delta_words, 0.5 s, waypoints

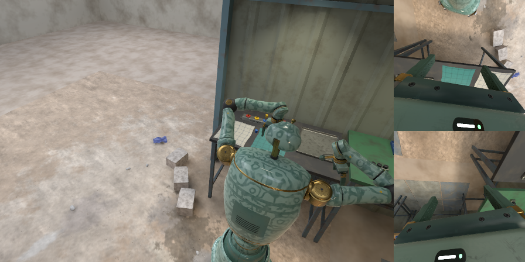R 824 973 903, 29 96 -4, 14 -1 99, 110. L 490 892 1137, 0 100 0, -85 0 53, 110. Base. Camera 1206, 1 60 80, 100 -2 0

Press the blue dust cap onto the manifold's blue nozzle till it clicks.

R right 0 tipaway 0 L right 0 B547499539
